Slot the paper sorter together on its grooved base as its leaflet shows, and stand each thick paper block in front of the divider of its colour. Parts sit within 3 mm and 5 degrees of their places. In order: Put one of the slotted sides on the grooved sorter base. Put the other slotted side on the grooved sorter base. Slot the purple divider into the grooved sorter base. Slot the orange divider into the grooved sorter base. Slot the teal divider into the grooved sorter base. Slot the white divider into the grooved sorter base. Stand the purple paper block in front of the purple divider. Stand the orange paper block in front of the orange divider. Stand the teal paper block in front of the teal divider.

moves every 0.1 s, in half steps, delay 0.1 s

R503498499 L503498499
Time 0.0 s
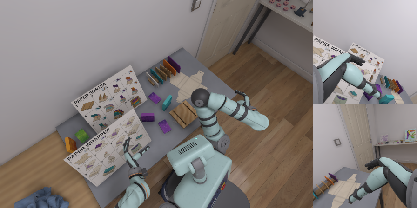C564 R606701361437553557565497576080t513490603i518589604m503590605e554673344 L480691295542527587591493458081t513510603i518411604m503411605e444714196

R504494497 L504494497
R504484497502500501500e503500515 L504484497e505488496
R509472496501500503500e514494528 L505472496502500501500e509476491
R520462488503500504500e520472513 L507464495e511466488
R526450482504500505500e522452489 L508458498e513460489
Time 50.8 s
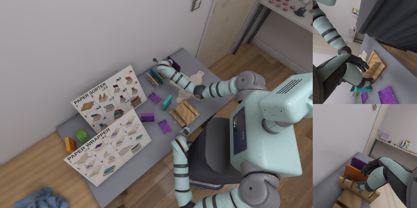C564 R520750458479590539579492561026t513520605i520558605m505559605e572725384 L537739319478591537428511431026t513480604i520441606m506441605e538714218

L469472383
L469472383
L468474380
L469474383
L471476393
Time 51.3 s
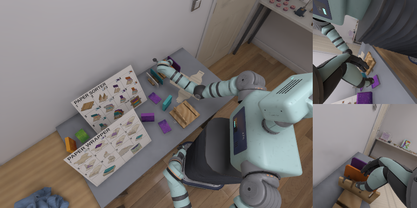C564 R520749458479590539579492561026t513520605i520558605m505559605e572725384 L527732287479591537428511431026t513480604i520442606m506441605e548700192

L476478406
L482482431
L487488455
L493494477
hold
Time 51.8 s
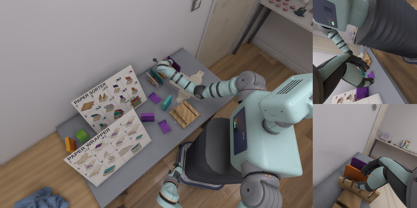C564 R520749458479590539579492561026t513520605i520558605m505559605e572725384 L522728271479591536428511431026t513480604i520442606m506441605e555691182

hold
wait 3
L503498502
hold
hold
hold
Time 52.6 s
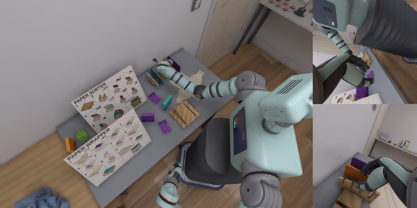C564 R520749458479590539579492561026t513520605i520558605m505559605e572725384 L522728271479591536428511431026t513480604i520442606m506441605e555691182

R502512501t500506500i500497501m500495500
R500528500
R500536500501498498500i500496501m500494500
R500536500t500505500i500494500m500494500
R502528501t500505500i500493500m500494500
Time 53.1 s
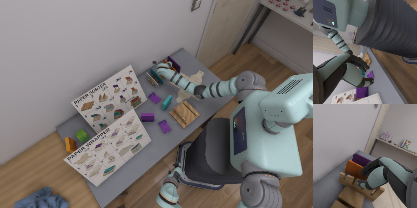C564 R520757458480590540578491561014t513526605i520554606m505552606e573726385 L522728271479591536428511431026t513480604i520442606m506441605e555691182

R503518500t500505500i500493500m500494500
R503510500t500505500i500493500m500494500
R503504500t500505500i500493500m500494500
Rt500503499m500496499
Rt500509496i499495497m499496497
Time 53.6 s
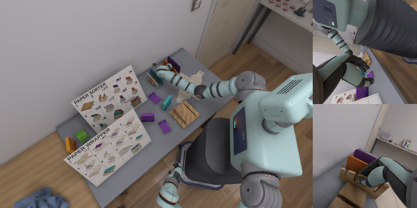C564 R520760458480590540578491561003t513530605i521546607m506545606e573726385 L522728271479591536428511431026t513480604i520442606m506441605e555691182

Rt501518493i498492496m499493496
R502500501t502524490i497490495m499491495
Rt502522490
Ri497489495m499490494
hold
Rt502521491
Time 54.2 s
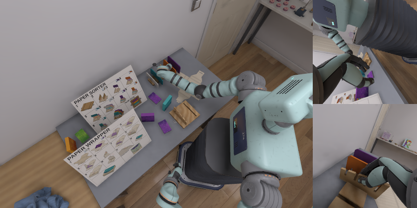C564 R520761458480590540578491561000t513532604i520545605m504545605e573726385 L522728271479591536428511431026t513480604i520442606m506441605e555691182

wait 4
R502500501
hold
hold
Rt504521491m501491495
hold
Rm500491495
Rt502521491
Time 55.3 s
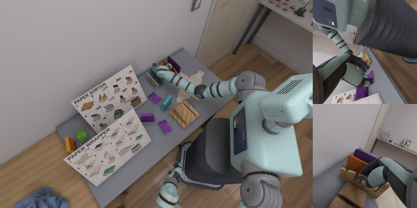C564 R520761458480590540578491561000t514532604i520545605m507545605e573726385 L522729271479591536428511431026t513480604i520442606m506441605e555692182

Rm497490495
hold
hold
hold
hold
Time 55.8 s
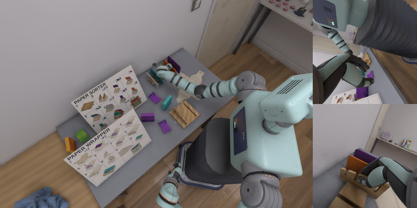C564 R520761458480590540578491561000t513532604i520545605m503545605e573726385 L522728271479591536428511431026t513480604i520442606m506441605e555692182

R502482501
R502462501
R503434500e494494501
R504412498
R509412489500490500500
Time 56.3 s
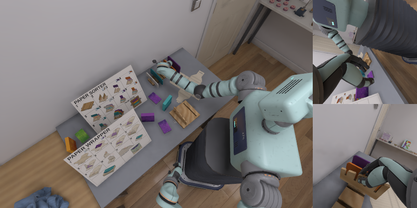C564 R520748458479590539578491562000t513532604i520545605m503545605e572725384 L522728271479591536428511431026t513480604i520442606m506441605e555691182

R513428480500478500500
R518454473500470500500
R522480471502466501500
R523496470500464500500e561534499
R520502470500462500500e565530504
